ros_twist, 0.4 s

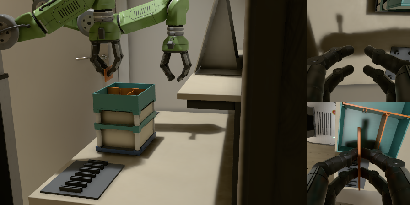R 399 -15 269, 1 6 -100, 99 14 1, 0, tips 18 -5 146, 18 7 146, -18 6 146, -18 -6 145. L 568 226 210, 0 0 -100, -100 7 0, 15, tips 19 16 146, 18 -15 146, -18 -16 146, -18 16 146. Base. Camera 794 -1053 447, -23 94 -25, 97 23 -2

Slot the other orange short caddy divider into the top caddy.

right_twist: {linear: {x: 0.000, y: 0.075, z: -0.075}, angular: {x: 0.02, y: -0.01, z: -0.41}}
right_gripper: {position: 0.000}
right_thumb: {thumb_x: 0.000, thumb_y: 0.000, thumb_z: 0.000}
right_index: {index_x: 0.000, index_y: 0.000, index_z: 0.000}
right_middle: {middle_x: 0.000, middle_y: 0.000, middle_z: 0.000}
right_ring: {ring_x: 0.000, ring_y: 0.000, ring_z: 0.000}
left_twist: {linear: {x: 0.000, y: 0.001, z: 0.000}, angular: {x: 0.00, y: 0.00, z: 0.00}}
left_gripper: {position: 0.015}
left_thumb: {thumb_x: 0.000, thumb_y: 0.000, thumb_z: 0.000}
left_index: {index_x: 0.000, index_y: 0.000, index_z: 0.000}
left_middle: {middle_x: 0.000, middle_y: 0.000, middle_z: 0.000}
left_ring: {ring_x: 0.000, ring_y: 0.000, ring_z: 0.000}
cmd_vel: {linear: {x: 0.000, y: 0.000}, angular: {z: 0.000}}
